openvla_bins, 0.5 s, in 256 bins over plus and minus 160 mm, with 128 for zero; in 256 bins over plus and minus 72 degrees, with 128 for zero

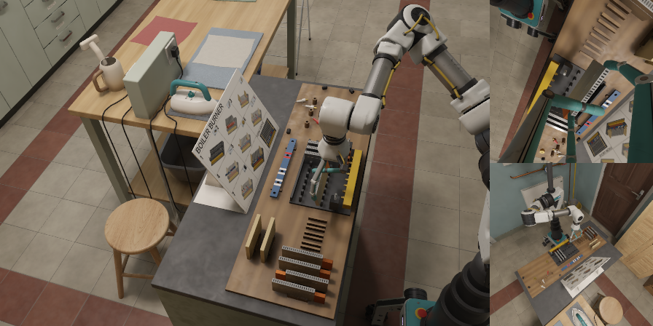R 259 57 1324, 12 61 78, -94 -18 28, 122, tips 0 53 154, 65 36 201, -65 37 201. Base. Camera 1202, -7 -67 -74

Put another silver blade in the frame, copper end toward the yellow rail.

124 104 152 139 168 180 155 128 128 128 128 128 128 128 128 128 128 128 128
